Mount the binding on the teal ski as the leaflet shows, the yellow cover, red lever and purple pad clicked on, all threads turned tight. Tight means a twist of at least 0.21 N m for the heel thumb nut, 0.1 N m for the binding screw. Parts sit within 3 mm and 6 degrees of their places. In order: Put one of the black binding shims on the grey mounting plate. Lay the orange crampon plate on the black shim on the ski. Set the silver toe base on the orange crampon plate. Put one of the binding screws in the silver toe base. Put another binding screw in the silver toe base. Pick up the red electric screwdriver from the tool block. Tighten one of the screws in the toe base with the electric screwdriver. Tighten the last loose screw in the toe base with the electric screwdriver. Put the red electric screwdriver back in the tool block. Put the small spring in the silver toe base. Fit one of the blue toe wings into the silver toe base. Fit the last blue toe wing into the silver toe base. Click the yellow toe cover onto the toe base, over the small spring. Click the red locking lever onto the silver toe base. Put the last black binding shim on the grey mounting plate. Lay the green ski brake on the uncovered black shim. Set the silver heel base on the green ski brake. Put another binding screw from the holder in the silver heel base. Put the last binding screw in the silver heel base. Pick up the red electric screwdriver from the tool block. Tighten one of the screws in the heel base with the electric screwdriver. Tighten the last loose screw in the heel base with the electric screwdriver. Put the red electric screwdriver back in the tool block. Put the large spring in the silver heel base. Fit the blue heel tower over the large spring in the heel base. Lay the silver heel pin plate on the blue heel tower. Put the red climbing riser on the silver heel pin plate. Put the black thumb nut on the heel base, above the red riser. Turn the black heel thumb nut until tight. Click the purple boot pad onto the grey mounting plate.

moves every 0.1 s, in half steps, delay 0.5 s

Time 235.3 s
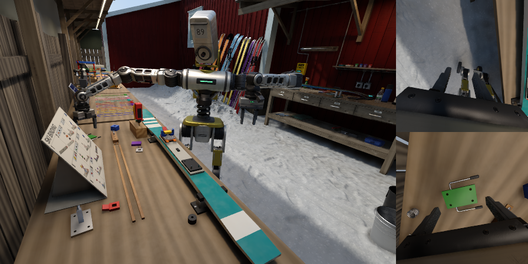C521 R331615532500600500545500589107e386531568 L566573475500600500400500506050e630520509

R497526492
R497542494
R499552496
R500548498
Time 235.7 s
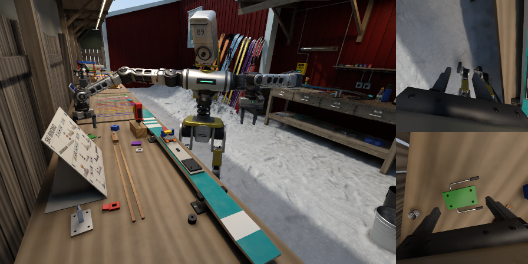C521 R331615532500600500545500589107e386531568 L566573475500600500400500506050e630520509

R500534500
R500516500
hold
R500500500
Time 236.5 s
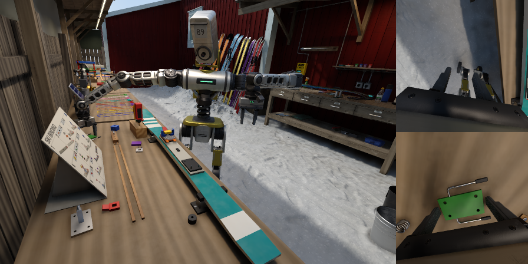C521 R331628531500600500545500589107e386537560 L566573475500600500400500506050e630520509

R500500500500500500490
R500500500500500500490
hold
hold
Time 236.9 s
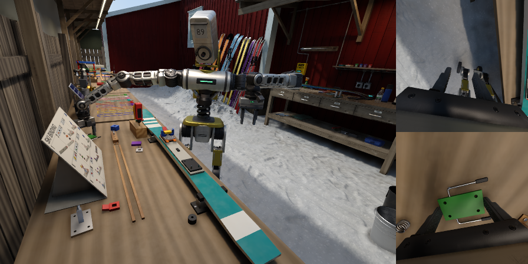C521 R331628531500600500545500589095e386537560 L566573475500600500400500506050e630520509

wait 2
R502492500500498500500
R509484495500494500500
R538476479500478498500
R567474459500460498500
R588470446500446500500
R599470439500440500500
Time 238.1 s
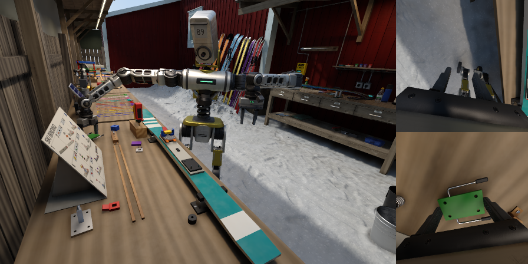C521 R341623525500600500526500597095e386532566 L566573475500600500400500506050e630520509

R596480443500430498500
R596480443500430500500
R594480446500430500500
R592482446500430498500
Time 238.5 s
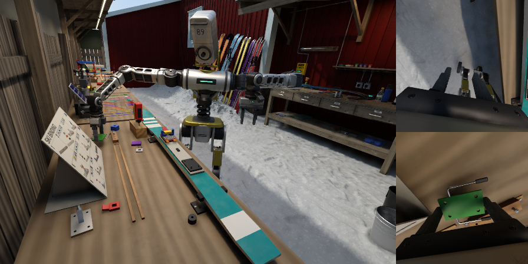C521 R362617512499600500477500597095e387529571 L566573475500600500400500506050e630520509

R592482444500430498500
R592482444500430500500
R590482446500428500500e504516437
R588482446500428500500e509512432
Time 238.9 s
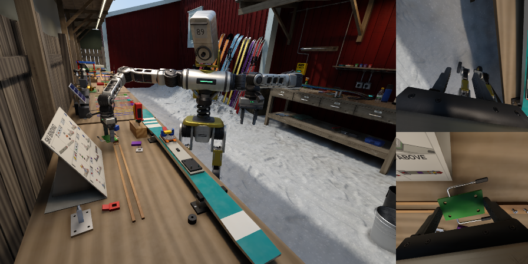C521 R385612498499600500427500568095e386531565 L566573475500600500400500506050e630520509

R588482446500430500500e515512426
R590486448500430500500
R590486446500428498500
R590484446500428498500
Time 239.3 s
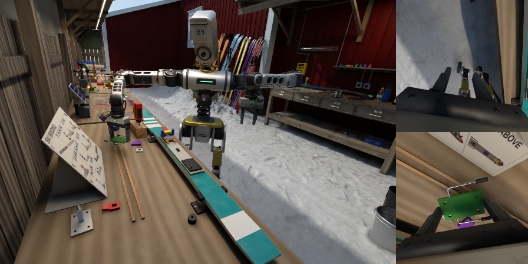C521 R402609487500600500404500528095e386534557 L566573475500600500400500506050e630520509

R592486446500430500500
R594486444500430500500
R594486444500430500500
R592488444500430500500
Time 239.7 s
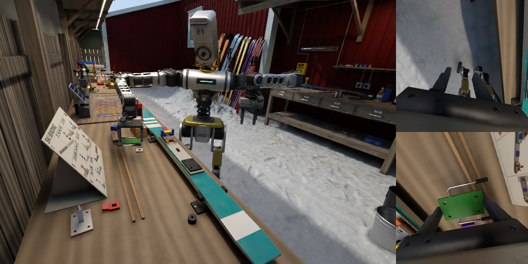C521 R421605476500600500403500475095e389537542 L566573475500600500400500506050e630520509

R594490444498430500500
R595490441498430500500e573492424
R599490439500430500500e583492427
R601494441500432500500
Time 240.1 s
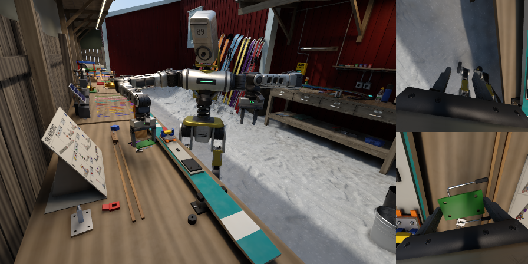C521 R443602462500600500434500425095e400541520 L566573475500600500400500506050e630520509

R603498440500432498500
R601502439498434498500
R595508441498442500500
R582514449498450500500
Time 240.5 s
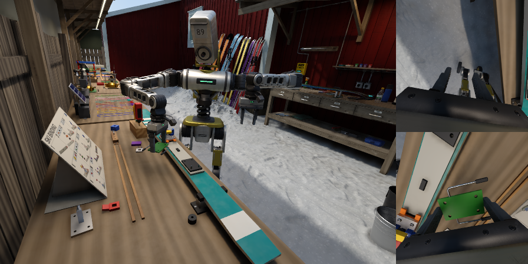C521 R463600449500600500480500402095e416540503 L566573475500600500400500506050e630520509

R558516464498464500500
R533514478498480500500
R513508490500492500500
R504504498
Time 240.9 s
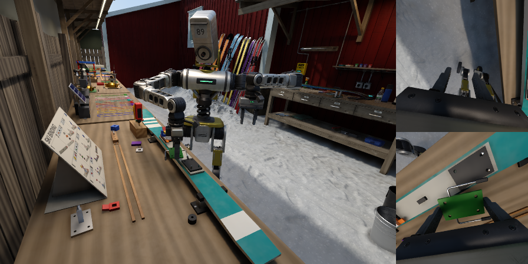C521 R482600438500600501522501403095e432540494 L566573475500600500400500506050e630520509

hold
hold
R506500503
R517502508498498500500
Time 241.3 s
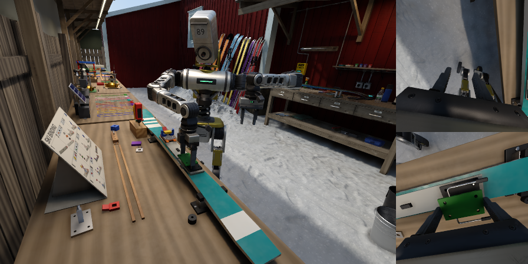C521 R494603431500600500544500410095e450541489 L566573475500600500400500506050e630520509

R522508511
R520512512
R511516507
R504516501
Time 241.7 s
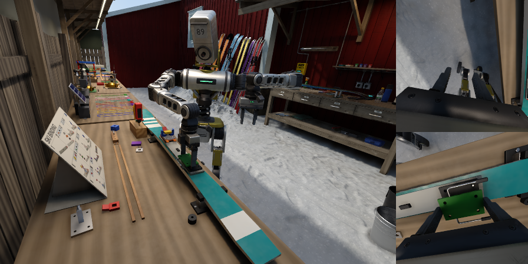C521 R494603431500600501544501410095e451541489 L566573475500600500400500506050e630520509

R500518500
R500516500
R500512500
hold
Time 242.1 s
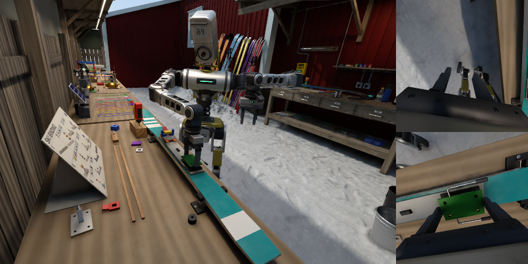C521 R498605433500600500545500411095e452542489 L566573475500600500400500506050e630520509

hold
R500502500500500502510
R500502500500500502506
hold
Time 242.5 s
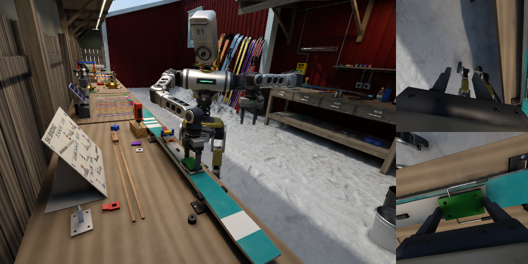C521 R498609433500600500545500411095e453544489 L566573475500600500400500506050e630520509

hold
R500496500
R500490500
R492474503500504500500
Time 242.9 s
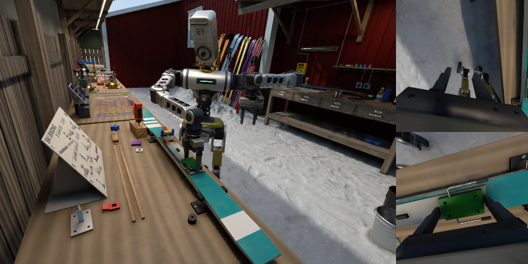C521 R498609433499600500545501411105e453544489 L566573475500600500400500506050e630520509

R479452509500512500500
R452442522500520498500
R419450543500528498500
R392468556500534500460
R381486560500538500460
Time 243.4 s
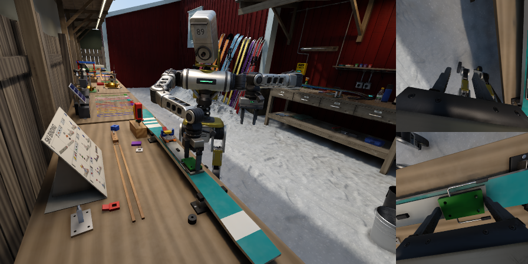C521 R498608433499600500545501411101e453544489 L566573475500600500400500506050e630520509

R379498562502540500460
R379506562502542500461
R379510562502544500500
R379514562502544500500
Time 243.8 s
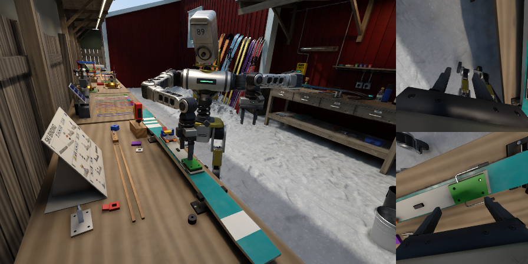C521 R485597440500600499529500404101e432539493 L566573475500600500400500506050e630520509

R381518562502544500500
R383520559500542500500
R383520559500542500500
R381522560502542500500
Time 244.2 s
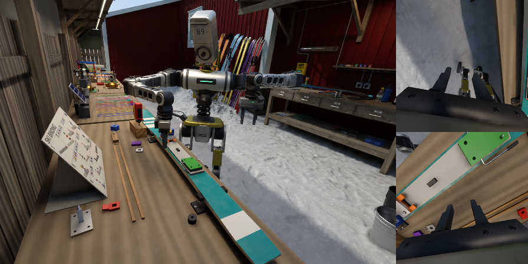C521 R460597453500600499500499400026e409539509 L566573475500600500400500506050e630520509

R383522559502540500500
R385522559500536500500
R394520554500532502500
R407516546500526502500
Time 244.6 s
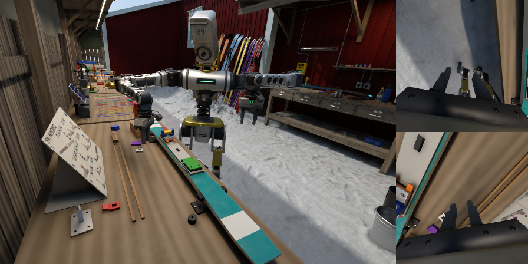C521 R437600465500600500472500404026e397539524 L566573475500600500400500506050e630520509

R432512535500520500500
R455508524500512500500
R475502511500506500500
hold
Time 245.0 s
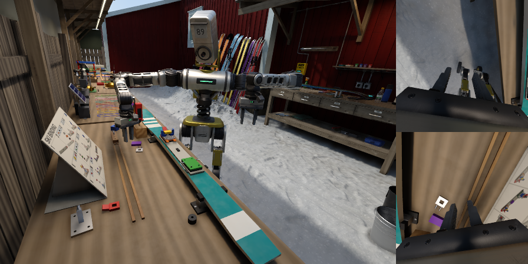C521 R412605478501600500445500417026e388537545 L566573475500600500400500506050e630520509

hold
hold
hold
hold
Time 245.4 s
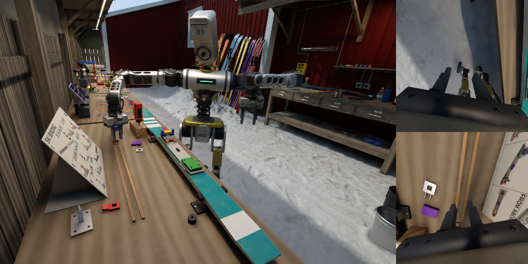C521 R397607486500600500433500426026e386534555 L566573475500600500400500506050e630520509

hold
R502500500
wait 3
B500500504
B500500514
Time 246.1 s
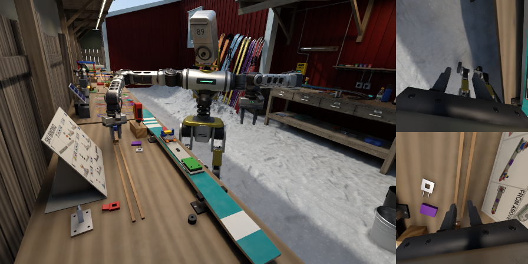C521 R396607486500600500432500427026e386534556 L566573475500600500400500506050e630520509

B500500528
R502500498 L502500500 B500500542
B500500554
R502500498 L502500502 B500500563
B500500570
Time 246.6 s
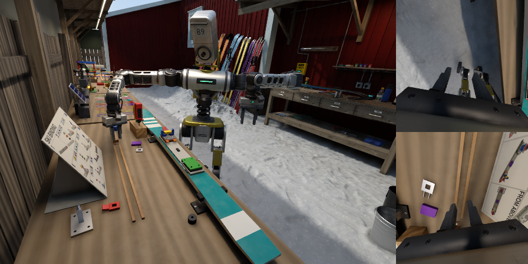C521 R397607484500600500433500426026e387534553 L568573476500600500400500504050e631520511

B500500573
B500500574
L500500500 B500500570
B500500564
